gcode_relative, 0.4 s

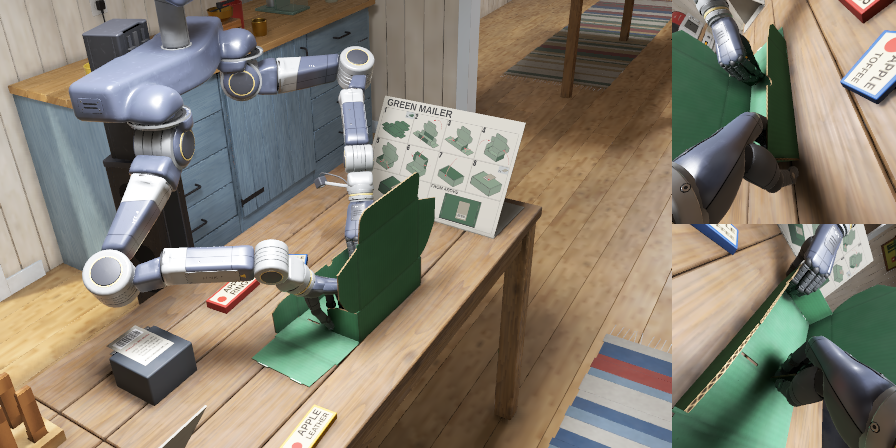R 430 -263 27, 25 -10 -96, 39 92 0, 0, tips 14 41 123, 20 52 126, 4 53 124, -12 55 120, -28 55 109. L 436 -5 30, 17 10 -98, -4 99 10, 37, tips 15 -21 124, 20 -74 125, 4 -73 126, -12 -75 121, -27 -76 109. Base. Camera 799 -1385 959, -25 83 -50, 96 26 -6

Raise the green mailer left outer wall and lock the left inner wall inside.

T1 G91 G1 X0.2 Y0.4 Z0.0
T2 G91 G1 X31.6 Y-2.6 Z-0.3 A-3.5 B-3.9 C-15.3 S37.1
T2 M100 (little) -0.7 -1.1 -0.1
